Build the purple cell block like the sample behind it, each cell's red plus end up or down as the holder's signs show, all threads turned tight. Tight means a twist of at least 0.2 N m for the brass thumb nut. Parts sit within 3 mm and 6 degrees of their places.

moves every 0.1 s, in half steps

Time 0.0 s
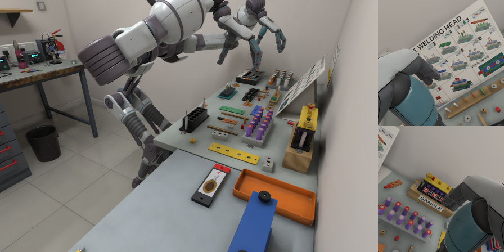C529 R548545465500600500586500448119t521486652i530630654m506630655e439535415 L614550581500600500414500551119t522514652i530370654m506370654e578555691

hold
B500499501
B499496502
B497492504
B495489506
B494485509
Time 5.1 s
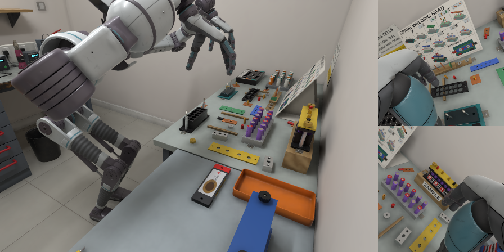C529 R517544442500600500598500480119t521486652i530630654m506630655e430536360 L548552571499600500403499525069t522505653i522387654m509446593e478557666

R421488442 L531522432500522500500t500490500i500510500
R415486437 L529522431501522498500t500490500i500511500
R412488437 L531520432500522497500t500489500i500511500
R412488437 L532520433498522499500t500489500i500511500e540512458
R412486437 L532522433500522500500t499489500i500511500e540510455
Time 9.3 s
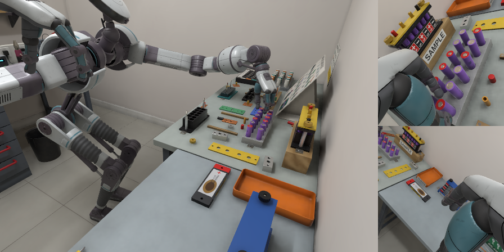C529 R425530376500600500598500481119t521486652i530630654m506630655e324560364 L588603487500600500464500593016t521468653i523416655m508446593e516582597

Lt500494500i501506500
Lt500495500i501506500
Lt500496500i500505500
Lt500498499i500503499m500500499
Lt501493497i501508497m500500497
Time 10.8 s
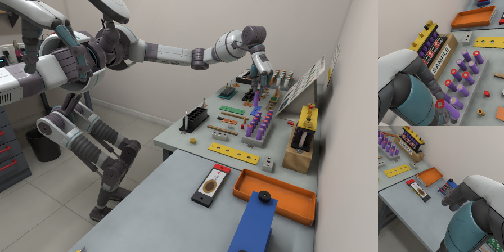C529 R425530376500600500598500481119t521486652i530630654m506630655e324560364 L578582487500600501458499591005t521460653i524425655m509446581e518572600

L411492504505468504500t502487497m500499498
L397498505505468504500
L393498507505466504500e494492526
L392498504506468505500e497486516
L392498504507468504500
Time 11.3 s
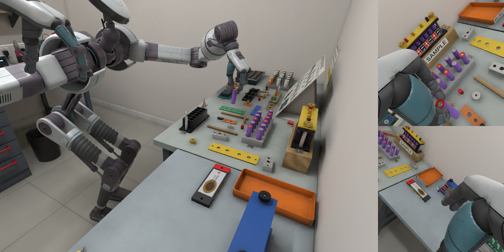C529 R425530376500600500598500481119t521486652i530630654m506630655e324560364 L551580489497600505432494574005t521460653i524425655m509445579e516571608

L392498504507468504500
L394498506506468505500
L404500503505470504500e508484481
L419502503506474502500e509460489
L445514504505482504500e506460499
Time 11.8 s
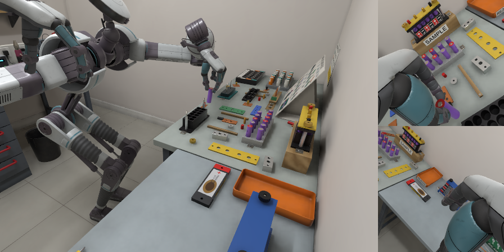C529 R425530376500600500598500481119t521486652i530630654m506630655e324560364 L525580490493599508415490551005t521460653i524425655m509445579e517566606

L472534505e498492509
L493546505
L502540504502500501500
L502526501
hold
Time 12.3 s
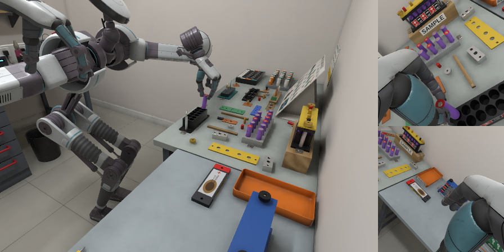C529 R425530376500600500598500481119t521486652i530630654m506630655e324560364 L521589492492599509413488548005t521460653i524425655m509445579e516568608

hold
hold
L500500500
L500502500
L499506502
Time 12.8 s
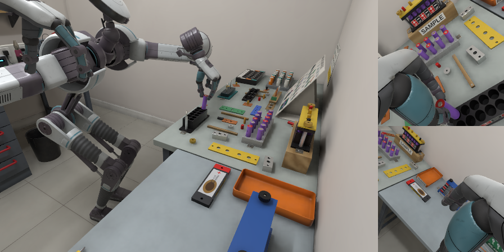C529 R425530376500600500598500481119t521486652i530630654m506630655e324560364 L521590491492599509413488548005t521460653i524425655m509445579e516568608

L499508502501500498500t503487496m500499499
L499508502
L498506499
L503504497
L503502497498500499500
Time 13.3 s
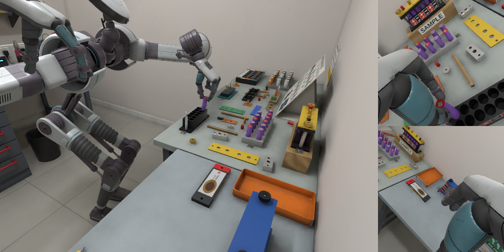C529 R425530376500600500598500481119t521486652i530630654m506630655e324560364 L521592491492599509413489548006t522460653i524425655m509444578e516569608

L500502500497500497500
L497502503495500496500
L496502505494500495500
L495504506494500495500
L494506508494500492500
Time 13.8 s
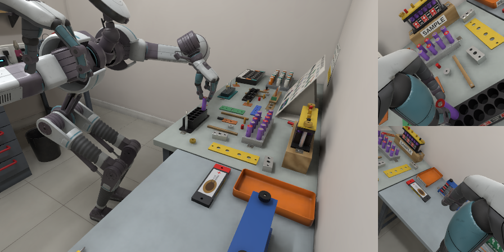C529 R425530376500600500598500481119t521486652i530630654m506630655e324560364 L521592492497600505413495548006t522460653i524424655m509444578e515571611

L494506508494500492500
L493508505494500495500
L496510502495500496500
L499510502
L500510500
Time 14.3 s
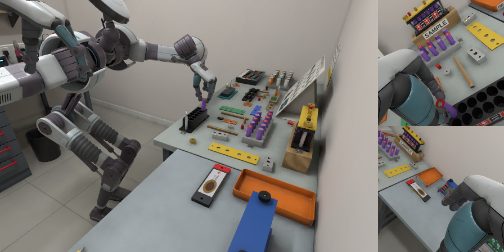C529 R425530376500600500598500481119t521486652i530630654m506630655e324560364 L520595493501600501412500548006t522460653i524424655m509444578e513574615

L500510500
L500512500
L500512500
L500510500e499500504
L500508500
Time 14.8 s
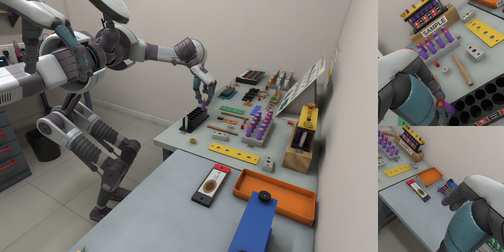C529 R425530376500600500598500481119t521486652i530630654m506630655e324560364 L520598493501600501412500548006t522460653i524424655m509444578e513575615

L500508500
L498512499
L498512499
L500510500
L500506500
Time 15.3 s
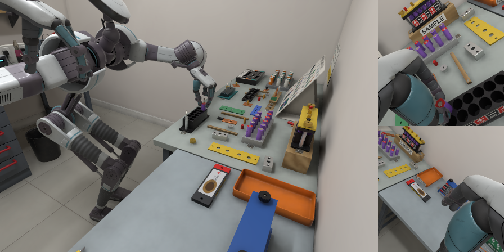C529 R425530376500600500598500481119t521486652i530630654m506630655e324560364 L520601493501600501412500548006t522460653i524424655m509444578e512577616

hold
hold
L500500500t502491497i502510497
Lt501497499i501503499
Lt500501500i500499500
hold
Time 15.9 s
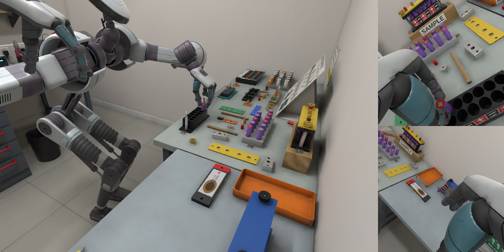C529 R425530376500600500598500481119t521486652i530630654m506630655e324560364 L520601493501600501412500548008t521462653i524423655m509444578e512577616

Li499499500
Lt500501500
Lt500503500i499497500
Lt501504500i500497500
Lt500502500
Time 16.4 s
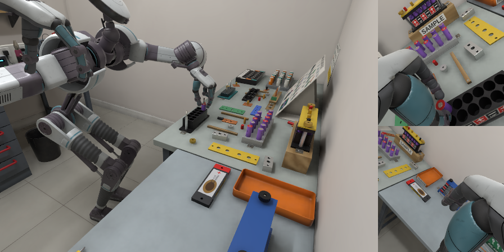C529 R425530376500600500598500481119t521486652i530630654m506630655e324560364 L520601493501600501412500548013t522465653i523420655m509444578e512577616

Li500498500m500500502
L500498500m500502509
L500488500m500501510
L501472498t500502501i500498500m500501509
L512448492t500503501m500500506
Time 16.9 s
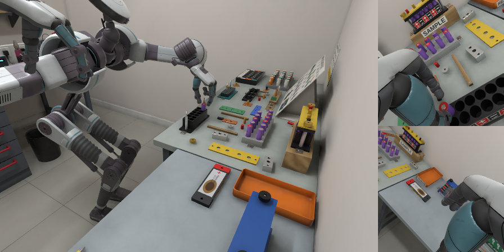C529 R425530376500600500598500481119t521486652i530630654m506630655e324560364 L520597493501600501412500548015t521466653i523417655m509446589e513576615

L524434484500502500500t500503500i499498500e517458480
L546454473500516500500m500500503
L566486461500530500500
L584506452499536502500
L593512444499536502500e507508472
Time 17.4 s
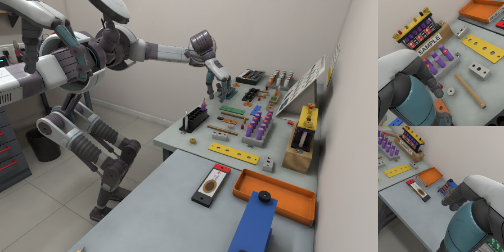C529 R425530376500600500598500481119t521486652i530630654m506630655e324560364 L536590483500600501425499566018t521469653i523416655m509446593e515571610

L597514443498536499500e509506464
L598514441498536499500e511506455
L597514443497536500500e513508446
L597514443497536500500e514504439
L592514446497534497500
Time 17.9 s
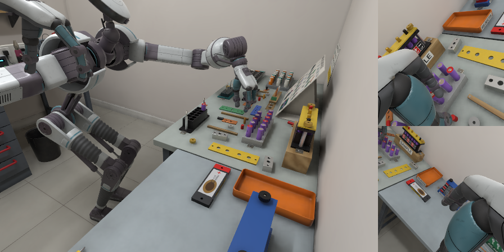C529 R425530376500600500598500481119t521486652i530630654m506630655e324560364 L562593467499600501451499587018t521469653i523416655m509446593e519571596

L582512451497530497500
L558508465498522499500
L536506478498512499500
L516502490500506497500
L504502498
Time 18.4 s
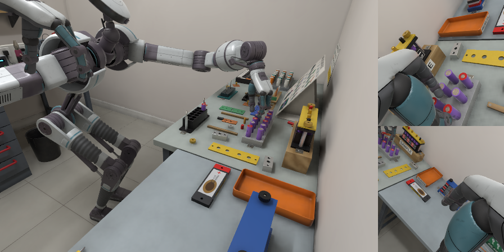C529 R425530376500600500598500481119t521486652i530630654m506630655e324560364 L573595460500600501464499593018t521469653i523416655m509446593e521571584

L500500500498500499500
hold
L500502500
L502510501
L500518500
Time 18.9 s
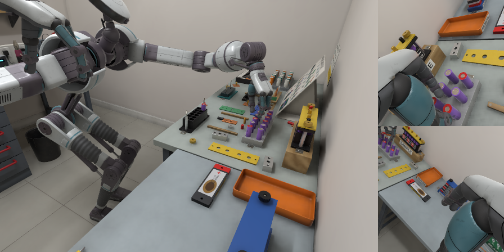C529 R425530376500600500598500481119t521486652i530630654m506630655e324560364 L573596461500600500464500593018t521469653i523416655m509446593e521572584

L500528500
L500532500
L500528500
L500520500e499504504
L500510500
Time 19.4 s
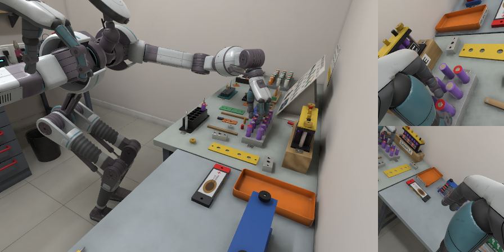C529 R425530376500600500598500481119t521486652i530630654m506630655e324560364 L573603460500600500464500593018t521469653i523416655m509446593e520575585

hold
hold
Lt500496500i501505500
Lt500493500i501506500
Lt500490500i501506500
Lt500496500i501506500
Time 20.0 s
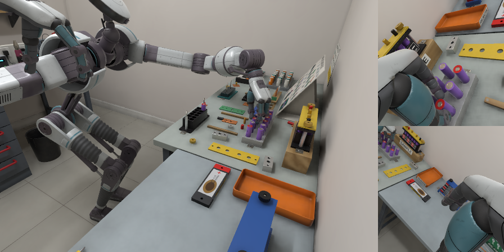C529 R425530376500600500598500481119t521486652i530630654m506630655e324560364 L573603460500600500464500593009t521462653i524421655m509446593e520575585

Lt500496500i500505500
Lt500498499i500504499
Lt501492497i501507497m500500497
Lt501487496i502512496m500501496
L500494500t501486496i502512496m500501496
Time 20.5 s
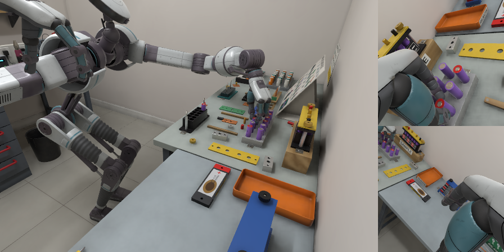C529 R425530376500600500598500481119t521486652i530630654m506630655e324560364 L573603460500600500464500593005t521460653i524424655m509446591e520575585

L500482500i502512496m500500496
L500466500m500500496
L500450500m500500496
L492434504m500500496
L478420511
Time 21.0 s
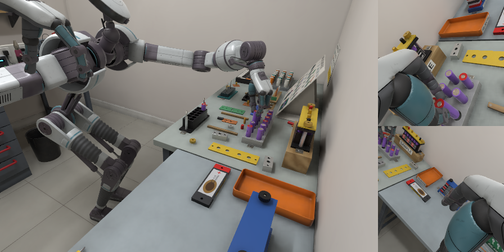C529 R425530376500600500598500481119t521486652i530630654m506630655e324560364 L573592461500600500464500593004t521460653i524424654m509446584e521571584

L457426524t503487497m500500496e502464525
L432450538504502501500e497472544
L418474546507502501500e494484555
L411490548507502501500m500499498e490496559
L409498550506502502500e488504555
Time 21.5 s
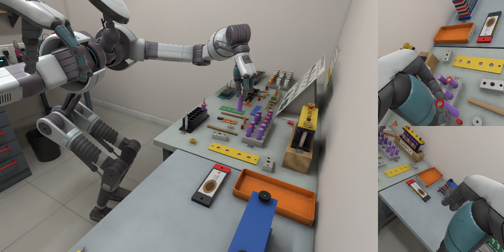C529 R425530376500600500598500481119t521486652i530630654m506630655e324560364 L555580471501600503465497594004t521460653i524424654m509446580e520565596

L408498548506502502500e487500554
L407500550507502504500e488498549
L407498550507502504500e487496547
L409500550506502502500e486496545
L409500550506502502500e486494545
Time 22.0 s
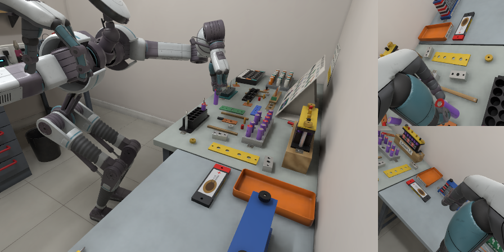C529 R425530376500600500598500481119t521486652i530630654m506630655e324560364 L530580484501600508466493594005t521460653i524424654m509445579e516564610

L415504546507502504500e488496537
L427506538e489498529
L451518527
L477538515503500503500
L495546506
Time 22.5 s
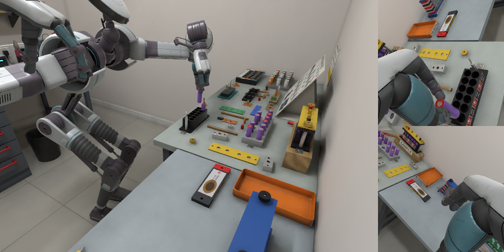C529 R425530376500600500598500481119t521486652i530630654m506630655e324560364 L514584494500599512467489594005t521460653i524424654m509445579e513566619

L502540501
L503524500
L500508500
L500500500
hold
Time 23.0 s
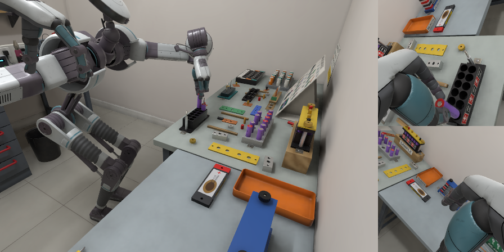C529 R425530376500600500598500481119t521486652i530630654m506630655e324560364 L514589494499599512467488594005t521460653i524424654m509445579e512569619

hold
L500502500
L499506502501500498500
L499508502
L499508502501500498500
L498508499
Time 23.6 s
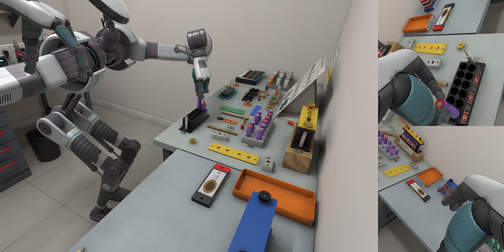C529 R425530376500600500598500481119t521486652i530630654m506630655e324560364 L514591494500599513467488594005t521460653i524424654m509445579e512570620

L500506497
hold
L501502498498500499500
L500504500496500499500
L499504504493500499500
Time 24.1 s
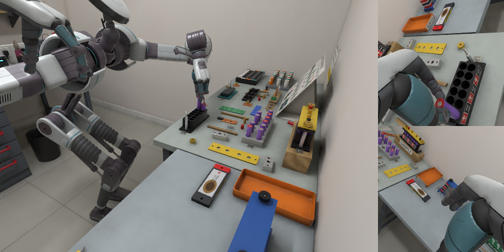C529 R425530376500600500598500481119t521486652i530630654m506630655e324560364 L514592494501599512467489594005t521460653i524424654m509445579e512571620

L499504507490500500500
L500504510487500500500
L500506510489500501500
L499508507492500501500
L499508504493500499500
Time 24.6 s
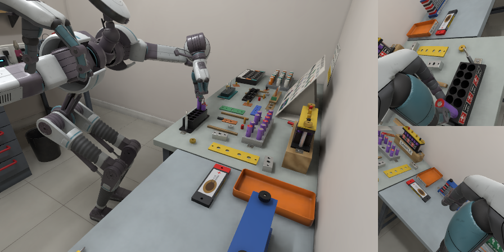C529 R425530376500600500598500481119t521486652i530630654m506630655e324560364 L514594496501600503467498594005t521460653i524424654m509445579e507575627

L500510503
L500510503
L500512500
L498512499
L500512500
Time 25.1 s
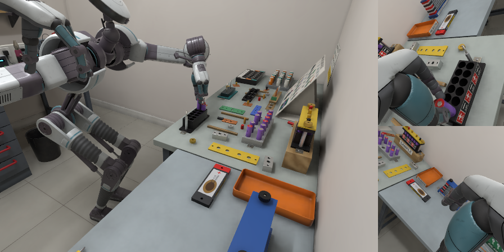C529 R425530376500600500598500481119t521486652i530630654m506630655e324560364 L514597496501600501467499594005t521460653i524424654m509445579e506577629

L500510500
L500510500e498500506
L498510499
L500510500
L500512500
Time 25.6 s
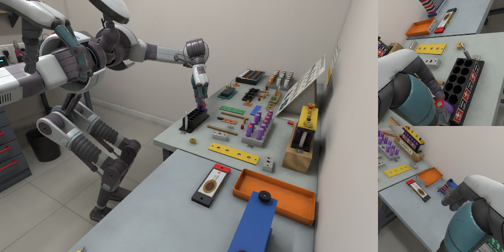C529 R425530376500600500598500481119t521486652i530630654m506630655e324560364 L514599496501600501467499594005t521460653i524424654m509445579e505578629

L500510500
L500506500
hold
Lt503487496m500499499
L498500499
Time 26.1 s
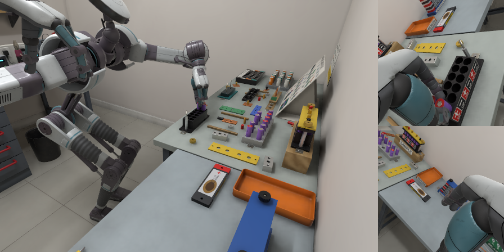C529 R425530376500600500598500481119t521486652i530630654m506630655e324560364 L514601496501600501467499594005t521460653i524424654m509445579e505579630

hold
Lt502493498i501506498
Lt500500501i500501500m500501501
Lt500501500i500499500
L501500498
Lt500500499i500499500
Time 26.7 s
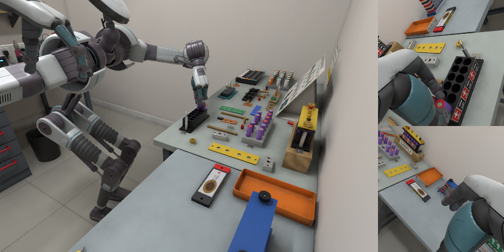C529 R425530376500600500598500481119t521486652i530630654m506630655e324560364 L514601496501600501467499594008t521462653i524423655m509445579e505579629

L500500500t500501500i500499500
Lt500503500i499497500
Li500498500
hold
Li500499500m500500504
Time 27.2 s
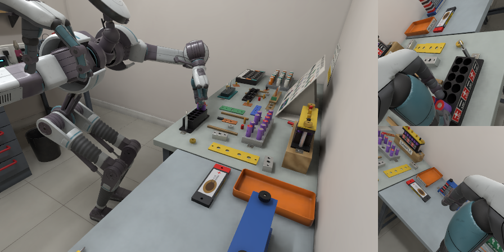C529 R425530376500600500598500481119t521486652i530630654m506630655e324560364 L514601496501600501467499594012t521465653i524420655m509445579e505579629

L500494500m500500507
L500482500i499499500m500501509
L504462498t500503500i499496500m500502506
L511440496m500501505
L535442492
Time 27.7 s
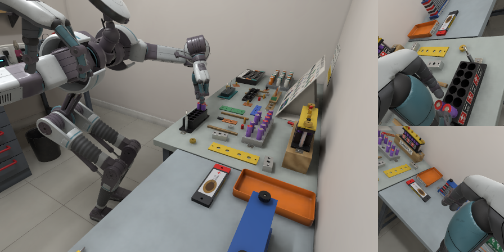C529 R425530376500600500598500481119t521486652i530630654m506630655e324560364 L515593495501600501467499594015t521467653i523416655m509447589e507575628

L569466482m500499502e517478480
L594492474499498502500m500499502
L603506473
L604510475
L603510473
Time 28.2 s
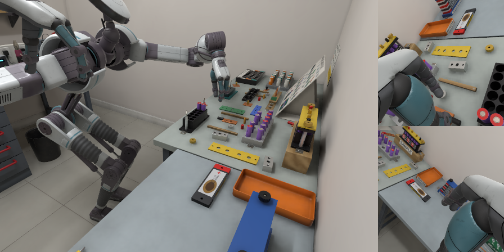C529 R425530376500600500598500481119t521486652i530630654m506630655e324560364 L539590489500600501466499594017t521468653i523415655m509446592e512573619

L603510473498498499500e517498457
L603512473e517494457
L603512473
L603512473500498497500
L599510475
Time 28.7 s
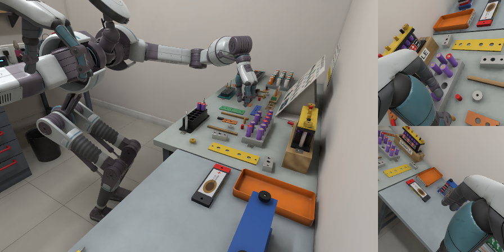C529 R425530376500600500598500481119t521486652i530630654m506630655e324560364 L566593482499600500465499594017t521468653i523415655m509446592e516573605

L589510478498498499500
L571508481e512490458
L547506487
L526502493
L511502499
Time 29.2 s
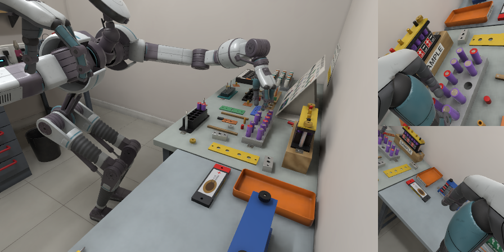C529 R425530376500600500598500481119t521486652i530630654m506630655e324560364 L582595478499600500464500593017t521468653i523415655m509446592e519571595

hold
hold
hold
L500510500
L500518500
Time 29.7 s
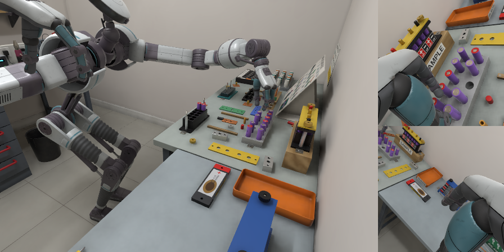C529 R425530376500600500598500481119t521486652i530630654m506630655e324560364 L583595478500600500464500593017t521468653i523415655m509446592e519571595

L500528500
L500532500
L500530500
L500520500
L500510500
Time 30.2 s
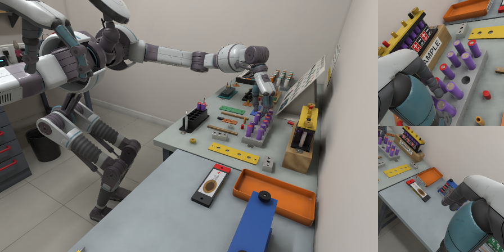C529 R425530376500600500598500481119t521486652i530630654m506630655e324560364 L583602478500600500464500593017t521468653i523415655m509446592e518575596

hold
hold
Lt500497500i500503500
Lt501494500i501506500
Lt500491500i501509500
Lt500499500i500502500
